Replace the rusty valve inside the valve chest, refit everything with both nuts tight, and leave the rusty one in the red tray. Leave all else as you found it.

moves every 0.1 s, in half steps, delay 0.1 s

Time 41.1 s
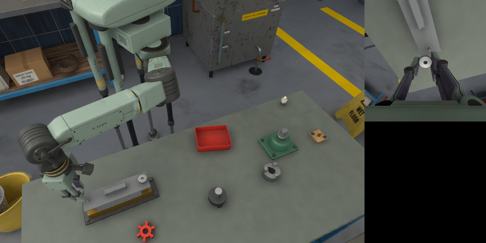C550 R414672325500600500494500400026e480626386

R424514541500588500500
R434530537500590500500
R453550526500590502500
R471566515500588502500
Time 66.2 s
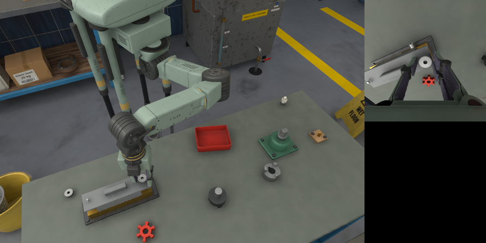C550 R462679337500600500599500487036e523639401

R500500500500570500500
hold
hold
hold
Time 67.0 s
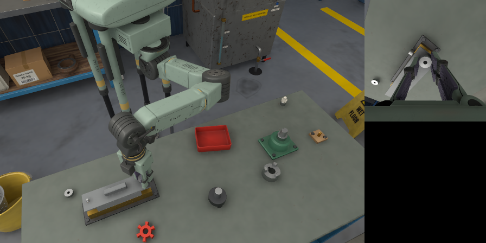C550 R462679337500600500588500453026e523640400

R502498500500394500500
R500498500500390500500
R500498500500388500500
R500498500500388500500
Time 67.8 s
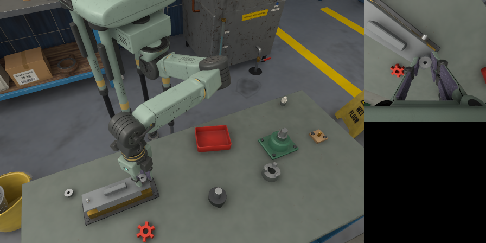C550 R462679337500600500543500590026e522630404

R500498500500390500500e500504498
R500498500500388500500
R500498500500392500500e500502498
R500498500500390500500e500506496
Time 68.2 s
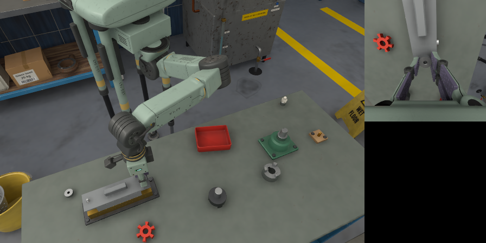C550 R462679338500600500462500593026e522629405

R500498498500390500500e498500498
R500498498500390500500e498502496
R500498498500392500500
R500498498500388500500e498496500
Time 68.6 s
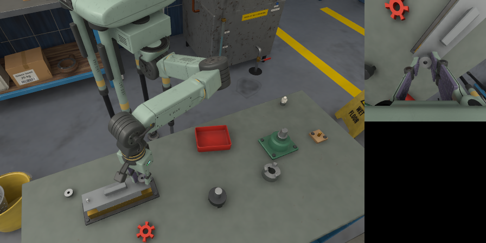C550 R462679338500600500407500536026e522630404

R500498498500390500500e500502498
R500498498500390500500e498498500
R500498498498390498500e500502500
R500498498498388498500
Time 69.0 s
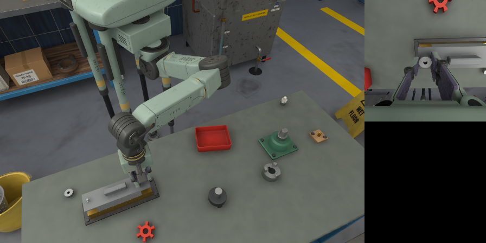C550 R462679338500600501410500455026e522630404

R500498498500388500500e500502498
R502498498500390500500e500502498
R502498498500388500500e500502498
R502498498500388498500e498500498
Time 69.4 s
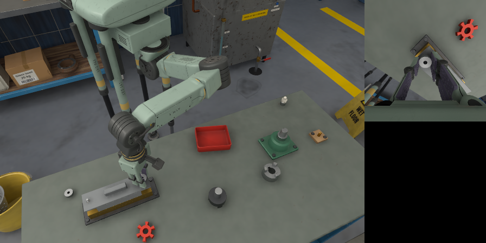C550 R462679338499600500472500404026e522630404

R502498498500388498500
R502498498500398500500
R502498500500434500500
hold
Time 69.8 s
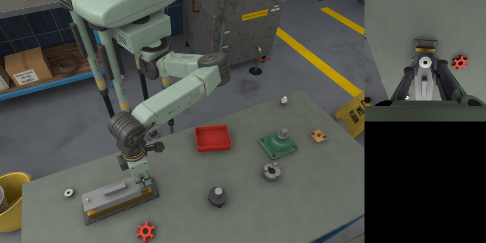C550 R462679338499600500547500412026e521627405

hold
hold
R502498500500500498510
hold
hold
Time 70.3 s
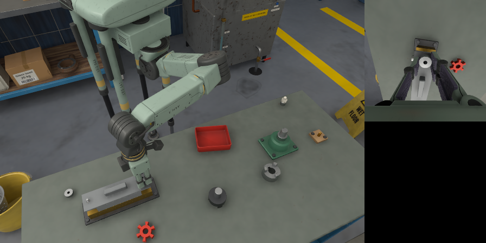C550 R462679338500600500551500414026e521626406

hold
R500502500
hold
R500500500500526500500
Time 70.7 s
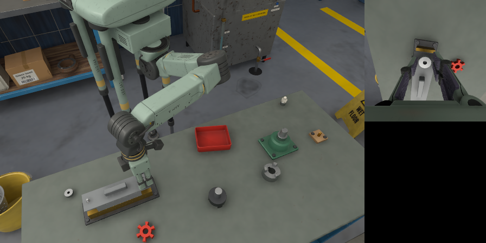C550 R462679338500600500551500414036e521626406

R500500500500572500500
R500500500500604500500e509536488
R498500500500616500500
R500500500502614500500
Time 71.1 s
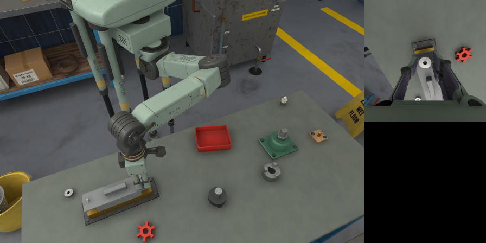C550 R462679338500600500507500400036e522630404

R500500500502614500500
R498500500500616500500
R500502500500616500500
R500500500500618500500
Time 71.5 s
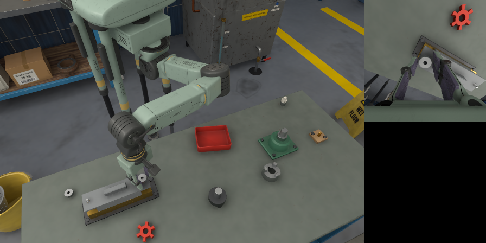C550 R462679337500600500429500429036e523636402

R500500500500614500500e500500500
R500500500500616500500
R500500500500614500500
R500500500500616500500e500498500
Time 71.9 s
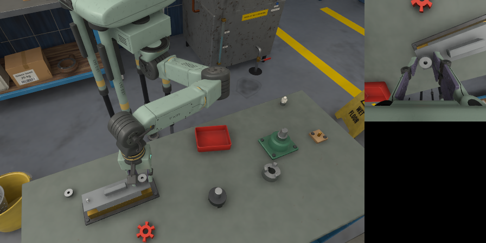C550 R462679338500600500400500509036e523638401

R500500500500616500500
R500498500500614500500e500504498
R500502500500614500500e498492502
R500500500500616500500
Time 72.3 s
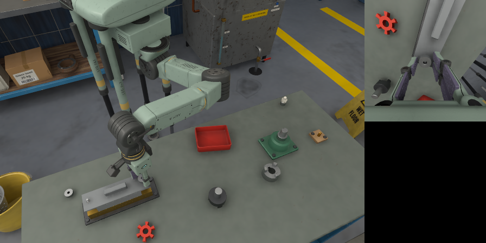C550 R462679338500600500442500582036e523640400

R500500500500616500500e500504498
R500500498502616500500e500494502
R502500500500614500500
R500500500500616500500e500508498
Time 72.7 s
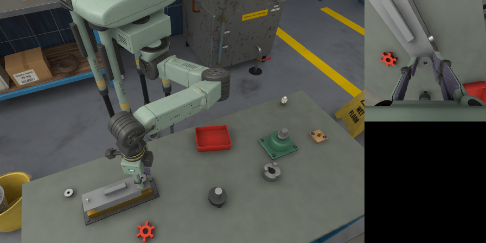C550 R462679337500600500525500597036e523639401

R500502500500618500500e498496500
R500500500500616500500
R500498502500612500500e502504500
R500500500500618500500e498492502
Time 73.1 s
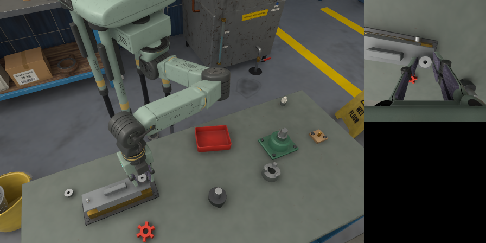C550 R462679337500600500590500544036e523639401

R500500500500616500500
R500500500500588500486
R500502500500544500500
R500500500
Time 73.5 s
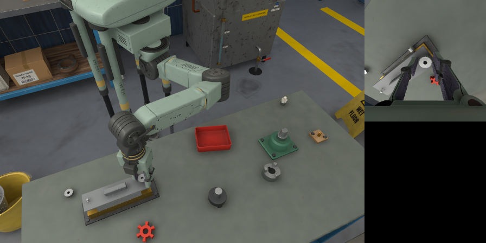C550 R462679338500600500594500467035e523640400

hold
hold
hold
R502498500500474500495
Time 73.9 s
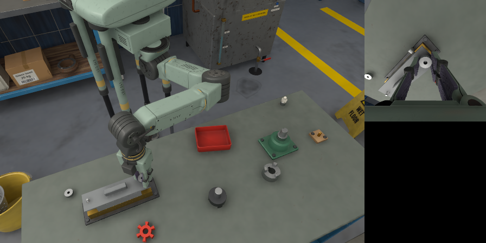C550 R462679338500600500592500462026e523641400

R502498500500428500500
R502498500500396500500
R502498500500386500500
R502498500500382500500
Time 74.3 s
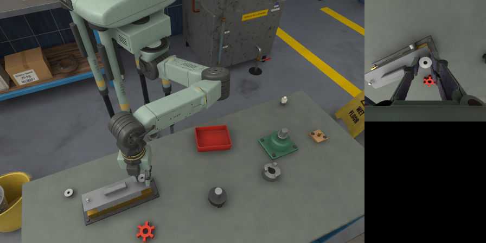C550 R462679338500600500600500505026e523638401

R502498500500382500500
R500498500502382500500e493462512
R500498500500382500500
R500498500500382498500e498490504
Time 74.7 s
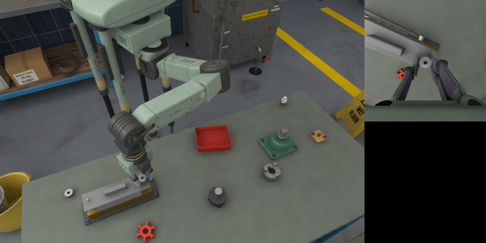C550 R462679337500600500561500579026e522631404

R500498500500384500500
R500498500500384500500e500504498
R500498500500386500500e500502498
R500498500500384500500e500500500
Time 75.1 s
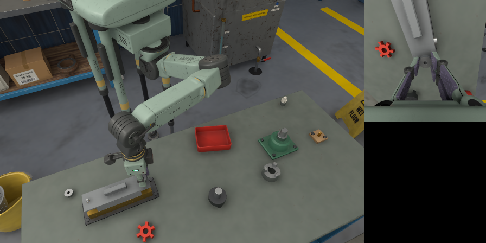C550 R462679337500600500478500597026e522630404

R500498500500384500500e500500500
R500498500500386500500e498494502
R500498500500384500500e500500500
R500498500500384500500e498496500
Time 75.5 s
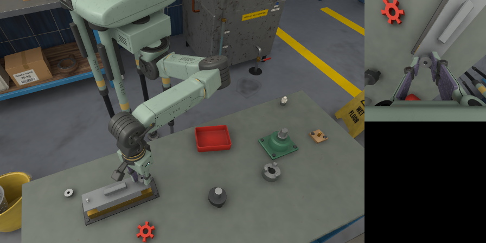C550 R462679338500600500411500547026e522629404

R500498498500384500500e500504498
R500498498500384498500e498500498
R500498498500384498500e500502498
R500498498498386498500e500498500
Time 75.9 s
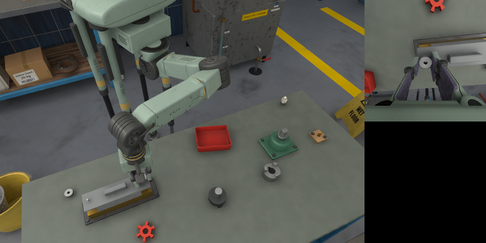C550 R462679338500600501408500462026e522630404

R500498498498386498500e498496502
R500496498500386500500e498500500
R500498498500386500500
R500498498500386500500e498490502
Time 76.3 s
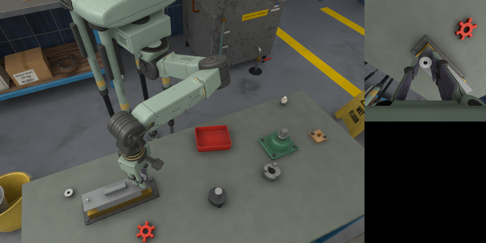C550 R462678338500600500469500405026e522630404

R500498500500384500500e500498500
R502500500500410500500
R502500500500456500500
hold
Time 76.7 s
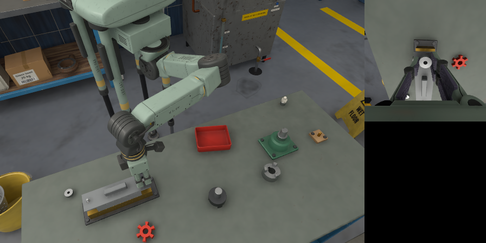C550 R462678338500600500545500411026e521628405

hold
hold
R500484500500512498500
R502468506500524500500
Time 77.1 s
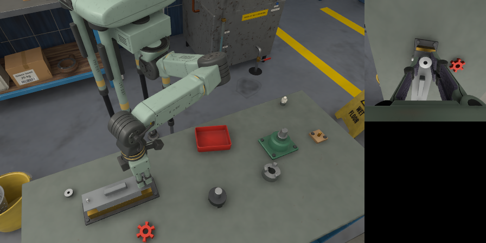C550 R462678338500600500550500413026e521627405

R509468534500532500500
R521480567500536500500e542502540
R528494591500542500500
R530512601502546500500
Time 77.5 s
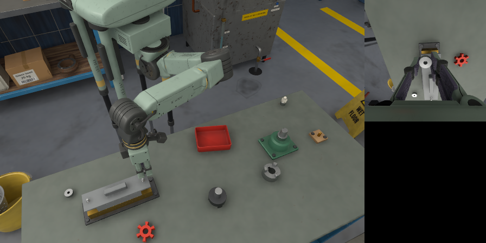C550 R464672345500600499529500404026e525626410

R526544589502550500500
R519576567502552500500
R510588538504546500500e534562510
R503584514502538500500e520558495
